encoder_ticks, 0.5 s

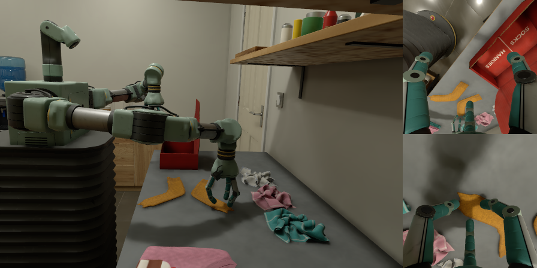R joints 88 19 -97 56 -117 99 63, 638 -170 37, 0 0 -100, -54 84 0, 46, tips 0 -31 147, 26 15 147, -26 15 147. L joints 92 59 -64 128 -128 144 85, 361 282 221, 0 0 -100, 35 94 0, 142, tips 0 82 147, 71 -41 147, -71 -41 147. Torso joints 305. Base. Camera 474 -1041 443, 9 98 -20, 100 -8 4
3048,2268,939,2682,713,3169,2767,46,0,-31,147,26,15,147,-26,15,147,3099,2722,1317,3500,588,3684,3014,142,0,82,147,71,-41,147,-71,-41,147,305,0,0,2048

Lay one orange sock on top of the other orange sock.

3041,2267,939,2680,712,3163,2769,46,0,-31,147,27,15,147,-27,15,147,3099,2722,1317,3500,588,3684,3014,142,0,82,147,71,-41,147,-71,-41,147,305,0,0,2048
